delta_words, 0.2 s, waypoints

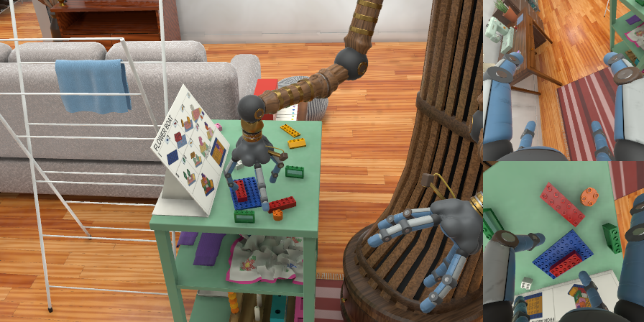R -31 1038 1373, -3 100 6, -97 -1 -23, 104, tips 0 -62 179, 147 0 157, 0 62 179, -143 0 160. L 287 827 789, -75 65 -7, -16 -8 98, 195, tips 0 110 179, 110 0 179, 0 -110 179, -110 0 179. Base. Camera 1869, -4 57 82, 100 7 0

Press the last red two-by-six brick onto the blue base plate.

R right 20 up 1 near 13 tipaway 1 ccw 2 open 1t500500500i500500500m500500500r497500497 L right 0 tipaway 0 B500500500
